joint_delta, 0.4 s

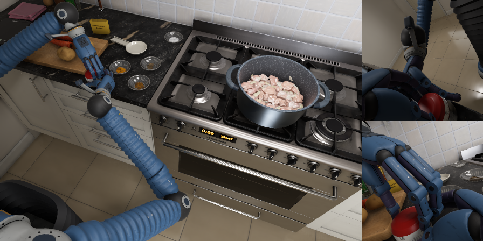R joints 50 24 -44 125 14 -67 106, 710 73 926, 34 84 -41, 94 -34 8, 67, tips 15 -3 143, 23 80 142, 6 79 142, -9 36 58. L joints 84 31 -55 92 110 -98 -55, 719 82 964, 0 0 -100, 50 87 0, 56, tips 15 -16 145, 22 -87 142, 5 -86 142, -11 -79 137. Torso joints 232. Camera 80 -557 1690, 58 20 -79, 35 -94 2

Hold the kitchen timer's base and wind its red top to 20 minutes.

R501500500499504500499503t499497503i500501500m500501500r500500500 L508498505498507493509502t500501500i500499500m500499500r500500500
